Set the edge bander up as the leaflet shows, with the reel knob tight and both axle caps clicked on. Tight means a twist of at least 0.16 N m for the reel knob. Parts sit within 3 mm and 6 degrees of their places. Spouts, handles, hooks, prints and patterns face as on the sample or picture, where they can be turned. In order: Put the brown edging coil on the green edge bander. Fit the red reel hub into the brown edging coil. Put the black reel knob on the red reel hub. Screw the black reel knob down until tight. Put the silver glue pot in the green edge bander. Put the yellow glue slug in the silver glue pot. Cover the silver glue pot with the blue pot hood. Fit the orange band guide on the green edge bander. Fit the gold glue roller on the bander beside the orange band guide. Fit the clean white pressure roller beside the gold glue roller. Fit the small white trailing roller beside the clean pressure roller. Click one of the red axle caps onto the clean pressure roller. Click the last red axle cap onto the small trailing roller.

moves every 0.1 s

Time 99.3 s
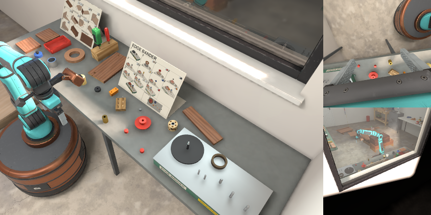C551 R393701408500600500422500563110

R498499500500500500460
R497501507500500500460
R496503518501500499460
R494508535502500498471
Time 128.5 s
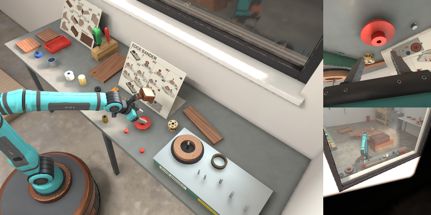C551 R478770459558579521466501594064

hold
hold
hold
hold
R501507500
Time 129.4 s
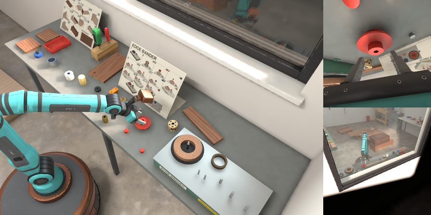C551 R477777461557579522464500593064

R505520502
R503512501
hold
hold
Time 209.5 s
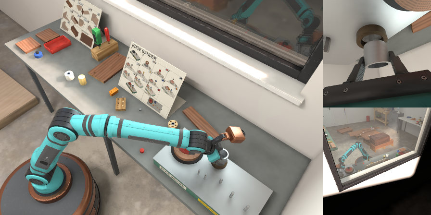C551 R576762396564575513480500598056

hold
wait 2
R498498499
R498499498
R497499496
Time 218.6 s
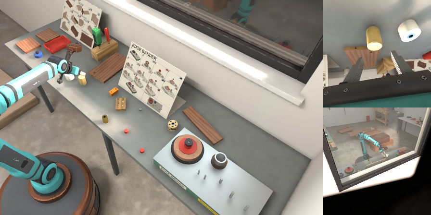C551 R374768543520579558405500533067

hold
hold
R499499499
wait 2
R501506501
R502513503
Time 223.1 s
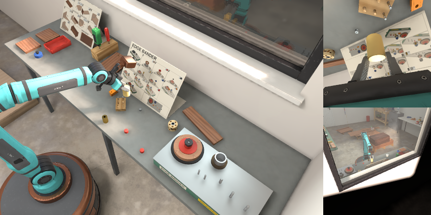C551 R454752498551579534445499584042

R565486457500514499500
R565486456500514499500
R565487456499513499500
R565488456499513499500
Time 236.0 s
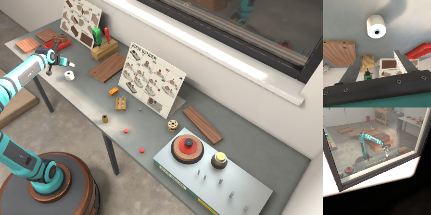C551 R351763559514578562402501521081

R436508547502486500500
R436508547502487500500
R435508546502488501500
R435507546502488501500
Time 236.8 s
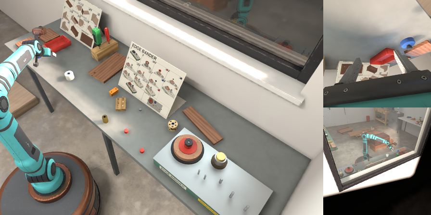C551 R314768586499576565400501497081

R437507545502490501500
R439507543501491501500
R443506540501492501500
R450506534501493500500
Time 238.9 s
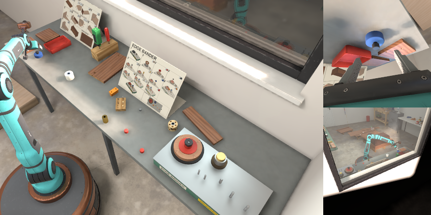C551 R282773609488575565402501481081

R499524508
R498528510
R499529509
R498528509
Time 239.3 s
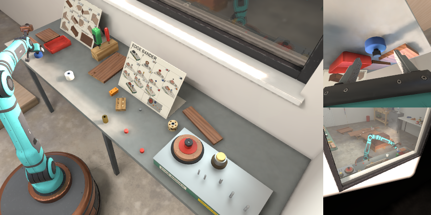C551 R281781613487575565402500481081

R499524507
R499518506
R499511503
hold
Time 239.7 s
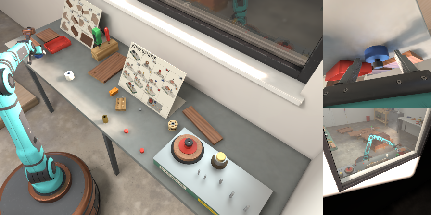C551 R281788615487575565402500481081

hold
R500499499500500500460
R500498498500500500460
R500498499500500500460
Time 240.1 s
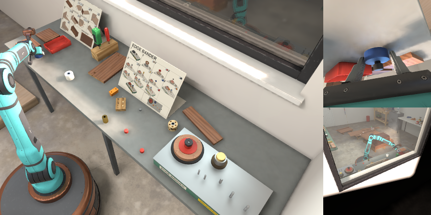C551 R281789615487575565402500481056

R500498499500500500490
R500498499500500500490
R500498499500500500490
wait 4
R504489496
R510480491500501500500
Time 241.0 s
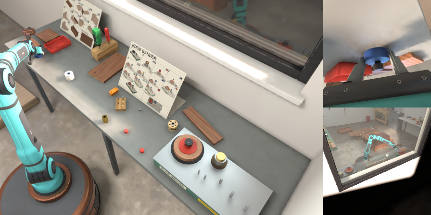C551 R281789615487575564402500481056

R526475480500503500500
R541475469500505500500
R554478461501506500500
R560480457500507500500
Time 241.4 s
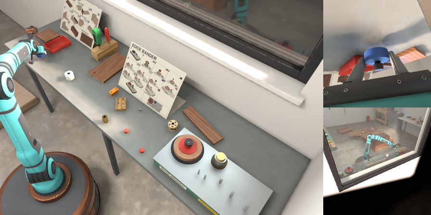C551 R289783610489575565401499484056

R563481455500508499500
R563481455500509499500
R564481455500509499500
R564482455500509499500
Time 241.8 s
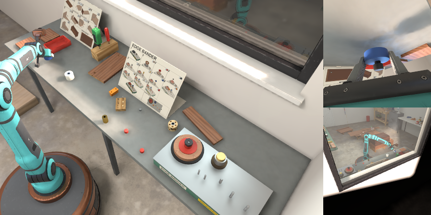C551 R310776594495575566400500493056

R564482455499510500500
R564482455499510500500
R565483454499511500500
R565483455500511499500
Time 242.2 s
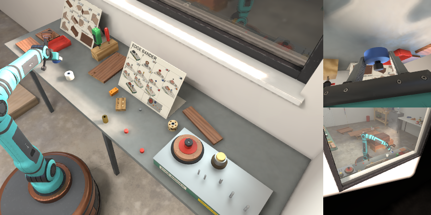C551 R327772582501575566400499502056

R565483455500512499500
R565483455500512499500
R566483455500513499500
R566484455500513499500
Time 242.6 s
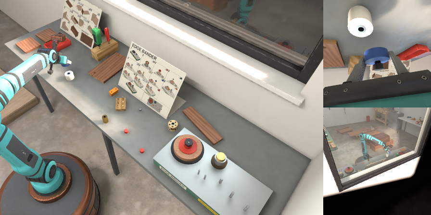C551 R350766567510575565401499515056

R566484455499513500500
R566484454499514500500
R566485454499514500500
R566485454500515499500
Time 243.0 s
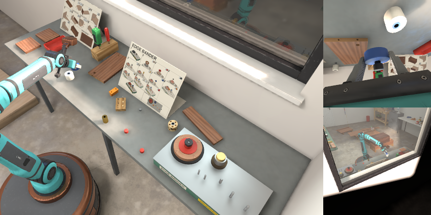C551 R367762554517576563404499527056

R566485455500515499500
R566485455500516499500
R566486455499516499500
R566486454499516499500
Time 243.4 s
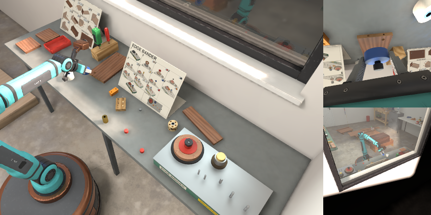C551 R388758540527575560409499542056

R566486453499516499500
R567486453500516499500
R567487454500516499500
R567488454499516499500
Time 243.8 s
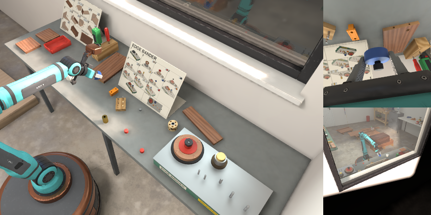C551 R408754526536576555417499556056

R566489453499516500500
R566489453499516500500
R566489453500516499500
R566490452500516499500
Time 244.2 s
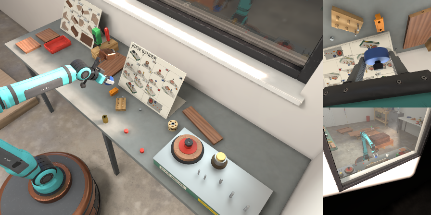C551 R428751512544576548428499569056

R566490452500515499500
R566491452499515499500
R566492452499515499500
R566492452499514499500
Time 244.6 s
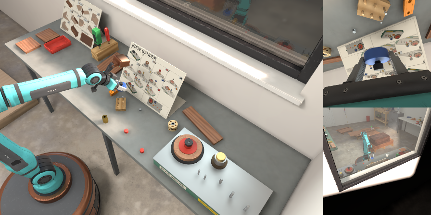C551 R448749497552576540439499580056

R566493452499514499500
R566493452500513499500
R565494451500513499500
R565494451500512499500
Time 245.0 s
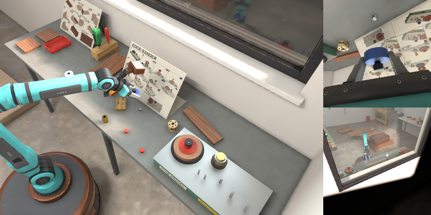C551 R468747483557576532451499587056

R564495451499512500500
R564495451499511500500
R564497452499511500500
R564497451500510499500
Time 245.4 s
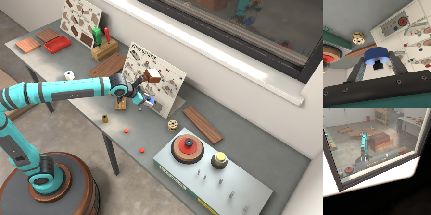C551 R487746467560576525462499593056

R564498451500510499500
R564498451500510499500
R564499451500509499500
R563500451499509499500
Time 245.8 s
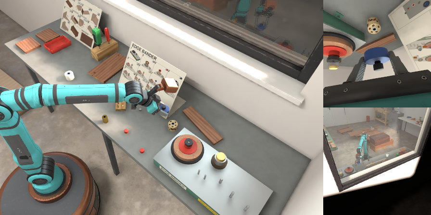C551 R509745450563576518473499596056

R563501450499508499500
R562502450499508499500
R562503450500508499500
R561504451500507499500
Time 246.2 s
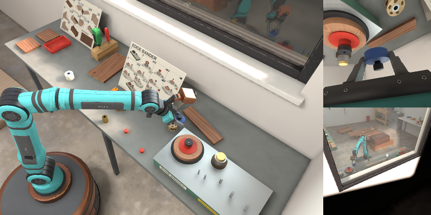C551 R529746435564576512481500598056

R561504450500507499500
R560505450499507499500
R559506450500507499500
R559507450500506499500
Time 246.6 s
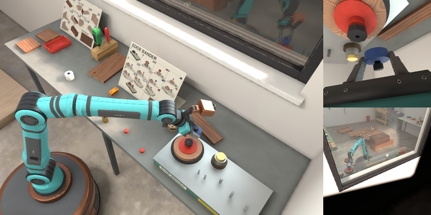C551 R548748419565575508489500599056

R558509450500506499500
R556510451499505499500
R550511455499505499500
R543510461500504499500
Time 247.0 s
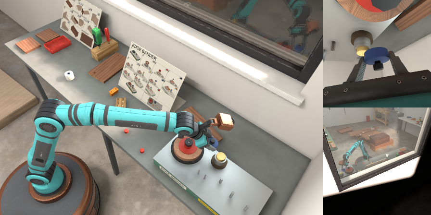C551 R566752404566575504494500600056

R533510469500504500500
R524509477
R514506486
hold
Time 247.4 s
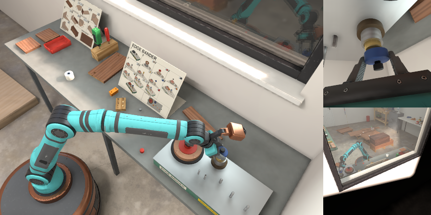C551 R575755396565576502498500600056

hold
hold
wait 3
R497498501
hold
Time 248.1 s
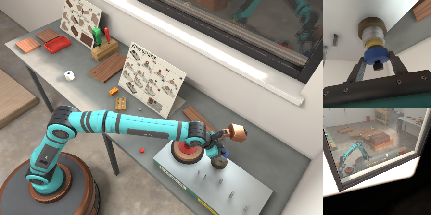C551 R575756395566575502498500600056

hold
hold
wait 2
R499500499500500499500
R499501498
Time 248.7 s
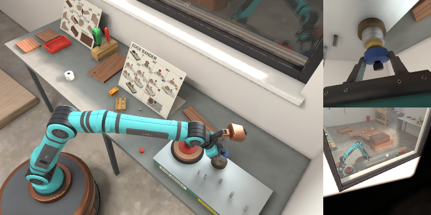C551 R575756395566575502498500600056

R499503498
R499504499
R499505499
R499505500
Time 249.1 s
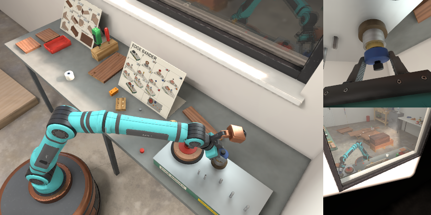C551 R575757395566575502498500600056

R499505500
R498505500
R498505500
R498504500
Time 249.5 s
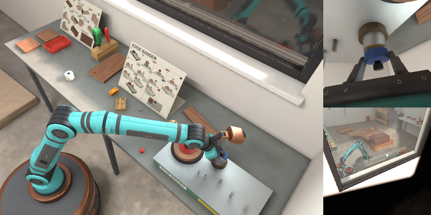C551 R575760395566575502498500600056

R499504500
R499505500
R499505500
R499505500
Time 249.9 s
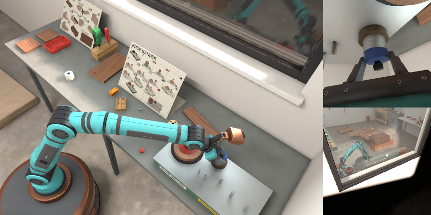C551 R575762395566575502498500600056

hold
hold
R499498500
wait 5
R498498499500500500514
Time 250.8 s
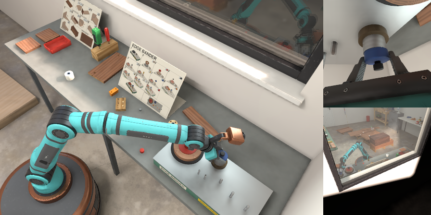C551 R576762395566575501498500600056

hold
hold
hold
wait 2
R495487500
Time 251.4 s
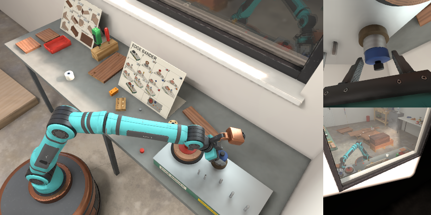C551 R575762395566575501498500600070

R490476501
R479465506
R468462513500499500500
R456469525500498500500
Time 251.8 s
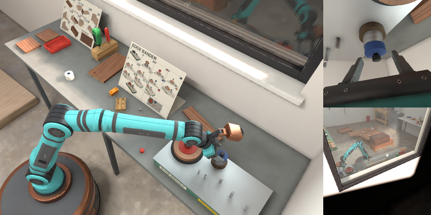C551 R571754396566575502498500600070

R447479534500496500500
R441489542500495501500
R439494545500495501473
R439497547500495501500
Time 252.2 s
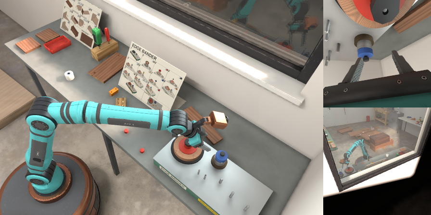C551 R554749408566575504493500600062

R439498547500495502500
R440499548500494502500
R440500548500494502500
R441501549500493502500
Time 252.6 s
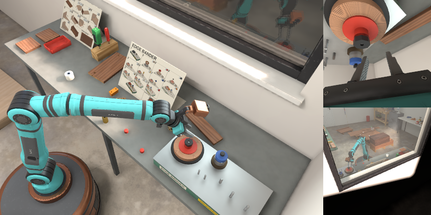C551 R539749421565576507489500599043

R441502549500493502500
R441503550500493503500
R441504550500493503500
R441505550500492502500
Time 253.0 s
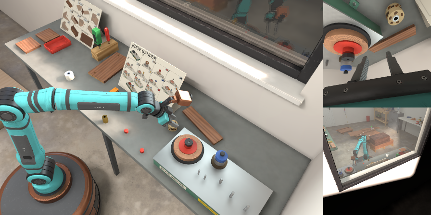C551 R519750438562578512481500598043

R441506550500492502500
R442507550500491501500
R442508550500491502500
R442508550500490501500
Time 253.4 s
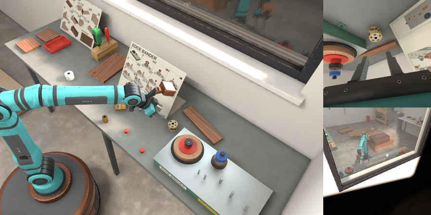C551 R501753454560578517472501596043

R442509550500490501500
R442510550500490501500
R442511550500490501500
R442512550500489501500
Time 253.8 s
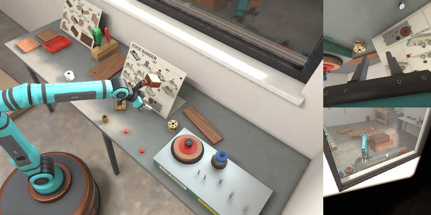C551 R486756468557579522463501593043

R442513550501489501500
R443513550501488500500
R443514550501488500500
R442515550501487500500
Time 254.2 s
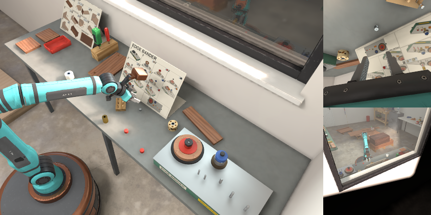C551 R467760486554579529451501587043

R442516549501487500500
R442516549501487500500
R442517548500487501500
R443518547500487501500
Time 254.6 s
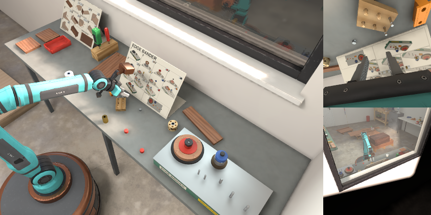C551 R449766501550579536440501580043

R444518545500487501500
R449517541501488500500
R456516536501489500500
R466514528501491501500
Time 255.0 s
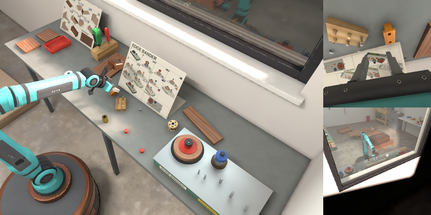C551 R433771515545579542430501572043

R475512521501493501500
R485508513
hold
hold
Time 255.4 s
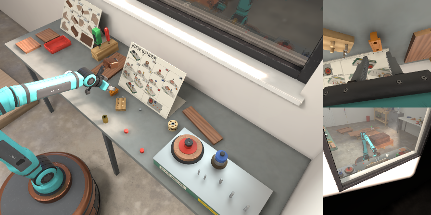C551 R427775520542579545426500568043

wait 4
R500499499
hold
R500500499
hold
hold
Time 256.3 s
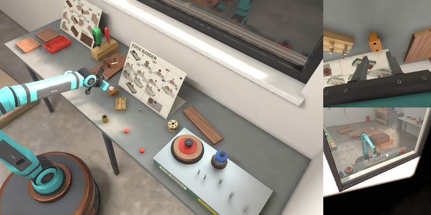C551 R427775520541579546426500567043

hold
hold
R501507501
R504517504
R506527506499501500500
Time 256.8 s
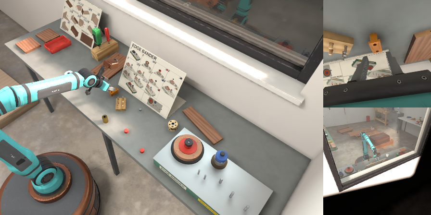C551 R427776520541579546426500567043

R506531507
R505527506
R504522504
R502514502
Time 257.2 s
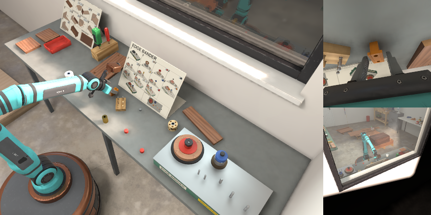C551 R429785523542579544427501568043

hold
R500501500
R500499500500500500460
R500499500500500500460
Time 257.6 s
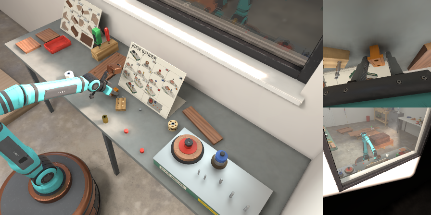C551 R430788523542579544427501568040

R500499500500500500460
hold
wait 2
R499487499
R500473499
